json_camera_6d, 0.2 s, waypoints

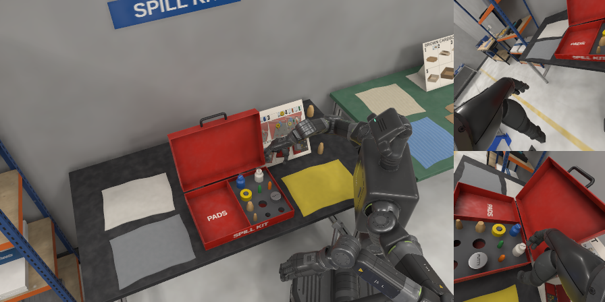R 233 44 1749, -2 76 65, -97 -18 18, 59, tips 15 10 124, 24 83 125, 7 84 125, -10 40 66, -22 39 60. L 242 394 1205, 5 70 72, 98 10 -17, 96, tips 15 12 123, 21 -106 124, 4 -106 125, -13 -107 122, -28 -104 102. Base. Camera 1484, -5 -70 -71
{"right": {"position": [0.233, 0.044, 1.749], "rotation": [-0.252, 0.623, -0.740, -0.968, -0.178, 0.179], "gripper": 0.059, "thumb": [0.015, 0.010, 0.124], "index": [0.024, 0.083, 0.125], "middle": [0.007, 0.084, 0.125], "ring": [-0.010, 0.040, 0.066], "little": [-0.022, 0.039, 0.060]}, "left": {"position": [0.242, 0.394, 1.205], "rotation": [0.190, -0.710, 0.678, 0.980, 0.101, -0.169], "gripper": 0.096, "thumb": [0.015, 0.012, 0.123], "index": [0.021, -0.106, 0.124], "middle": [0.004, -0.106, 0.125], "ring": [-0.013, -0.107, 0.122], "little": [-0.028, -0.104, 0.102]}, "base": [0.000, 0.000, 0.000]}

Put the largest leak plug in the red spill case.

{"right": {"position": [0.254, 0.007, 1.772], "rotation": [-0.229, 0.629, -0.743, -0.973, -0.140, 0.182], "gripper": 0.059, "thumb": [0.015, 0.010, 0.124], "index": [0.024, 0.084, 0.125], "middle": [0.007, 0.084, 0.125], "ring": [-0.010, 0.040, 0.066], "little": [-0.022, 0.039, 0.060]}, "left": {"position": [0.243, 0.394, 1.205], "rotation": [0.190, -0.709, 0.679, 0.980, 0.101, -0.169], "gripper": 0.096, "thumb": [0.015, 0.012, 0.123], "index": [0.021, -0.106, 0.124], "middle": [0.004, -0.106, 0.125], "ring": [-0.013, -0.107, 0.122], "little": [-0.028, -0.104, 0.102]}, "base": [0.000, 0.000, 0.000]}
